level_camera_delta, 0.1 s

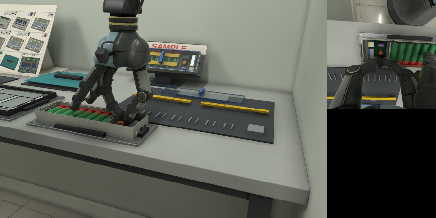R -86 224 601, -2 100 -1, -94 -1 35, 1, tips 0 -14 176, 30 113 166, 0 11 178, -30 112 167. Base. Camera 269, 1 34 94, 100 -2 0

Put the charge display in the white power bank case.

R500491501500502500499t500502499i500502498m500498499r500506495 B500500500
